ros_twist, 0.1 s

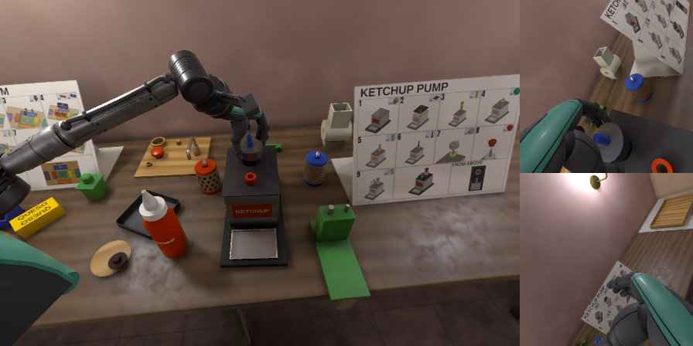R 420 -265 585, 45 82 -37, 79 -55 -26, 96, tips 15 -12 123, 21 106 124, 4 106 125, -13 107 122, -28 104 102. L 512 228 177, -1 0 -100, -96 28 1, 59, tips 16 -10 124, 24 -84 125, 6 -84 126, -10 -40 65, -22 -39 57. Base. Head 22 39. Camera 124 32 519, 65 29 -70, 37 -93 -4

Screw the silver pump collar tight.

right_twist: {linear: {x: 0.000, y: 0.000, z: 0.000}, angular: {x: 0.00, y: 0.00, z: 0.00}}
right_gripper: {position: 0.096}
right_thumb: {thumb_x: 0.000, thumb_y: 0.000, thumb_z: 0.000}
right_index: {index_x: 0.000, index_y: 0.000, index_z: 0.000}
right_middle: {middle_x: 0.000, middle_y: 0.000, middle_z: 0.000}
right_ring: {ring_x: 0.000, ring_y: 0.000, ring_z: 0.000}
right_little: {little_x: 0.000, little_y: 0.000, little_z: 0.000}
left_twist: {linear: {x: -0.003, y: 0.003, z: 0.003}, angular: {x: 0.00, y: 0.00, z: 1.86}}
left_gripper: {position: 0.059}
left_thumb: {thumb_x: 0.000, thumb_y: 0.000, thumb_z: 0.000}
left_index: {index_x: 0.000, index_y: 0.000, index_z: 0.000}
left_middle: {middle_x: 0.000, middle_y: 0.000, middle_z: 0.000}
left_ring: {ring_x: 0.000, ring_y: 0.000, ring_z: 0.000}
left_little: {little_x: 0.000, little_y: 0.000, little_z: 0.000}
cmd_vel: {linear: {x: 0.000, y: 0.000}, angular: {z: 0.00}}
head: {pan: 0.00, tilt: 0.00}
